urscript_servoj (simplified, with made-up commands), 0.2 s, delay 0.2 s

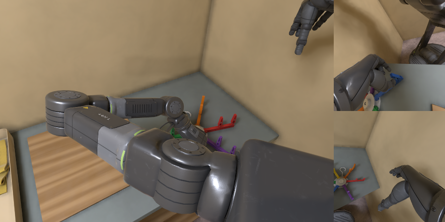R joints 126 9 -83 84 -92 97 -106, 435 45 505, -1 0 -100, 100 0 -1, 96, tips 15 -12 123, 21 106 124, 4 106 125, -13 107 122, -28 104 102. L joints 62 76 -87 120 106 -51 -63, 287 236 83, 0 0 -100, 6 100 0, 15, tips 15 -26 124, 15 -68 125, 7 -44 75, -10 -40 66, -21 -39 59. Torso joints 387. Base. Camera -176 200 741, 69 21 -69, 33 -94 4
right: servoj([2.1996, 0.1598, -1.4403, 1.4620, -1.5979, 1.6996, -1.8430])
right: rq_move(0)
right: set_thumb([0.015, -0.012, 0.123])
right: set_index([0.021, 0.106, 0.124])
right: set_middle([0.004, 0.106, 0.125])
right: set_ring([-0.013, 0.107, 0.122])
right: set_little([-0.028, 0.104, 0.102])
left: servoj([1.0791, 1.3256, -1.5102, 2.1024, 1.8439, -0.8897, -1.0990])
left: rq_move(215)
left: set_thumb([0.015, -0.026, 0.124])
left: set_index([0.015, -0.068, 0.125])
left: set_middle([0.007, -0.044, 0.075])
left: set_ring([-0.010, -0.040, 0.066])
left: set_little([-0.021, -0.039, 0.059])
set_torso([0.387])
set_base([0.000, 0.000, 0.0000])

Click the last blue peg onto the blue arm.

left: servoj([1.0278, 1.2975, -1.5307, 2.0597, 1.8217, -0.8423, -1.1394])
left: rq_move(230)
left: set_thumb([0.015, -0.030, 0.124])
left: set_index([0.015, -0.065, 0.125])
set_base([0.000, 0.000, -0.0004])
